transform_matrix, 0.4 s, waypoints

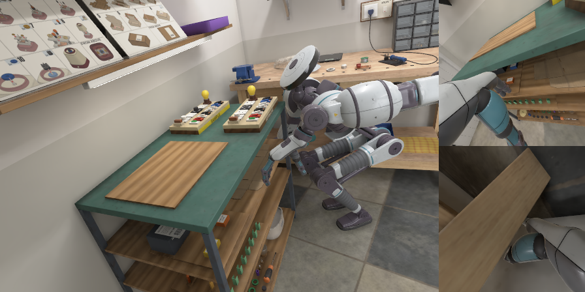R 507 -786 166, -23 -78 59, -23 -54 -81, 106, tips 30 58 150, 38 177 119, 6 190 125. L 533 505 781, 1 0 -100, -100 4 -1, 119, tips 22 14 152, 30 -130 154, 6 -130 154. Base. Camera 773 1356 1385, -2 -90 -44, -97 12 -20
right matrix: -0.945 -0.233 -0.231 0.507 0.323 -0.541 -0.777 -0.786 0.056 -0.808 0.586 0.166; gripper: 0.106; thumb: 0.030 0.058 0.150; index: 0.038 0.177 0.119; middle: 0.006 0.190 0.125
left matrix: -0.035 -0.999 0.007 0.533 -0.999 0.035 0.005 0.505 -0.005 -0.007 -1.000 0.781; gripper: 0.119; thumb: 0.022 0.014 0.152; index: 0.030 -0.130 0.154; middle: 0.006 -0.130 0.154
base: 0.000 0.000 0.000

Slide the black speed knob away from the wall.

right matrix: -0.945 -0.224 -0.238 0.501 0.324 -0.541 -0.777 -0.795 0.045 -0.811 0.583 0.165; gripper: 0.105; index: 0.038 0.178 0.120; middle: 0.006 0.190 0.126
left matrix: -0.035 -0.999 0.007 0.533 -0.999 0.035 0.005 0.505 -0.005 -0.006 -1.000 0.781
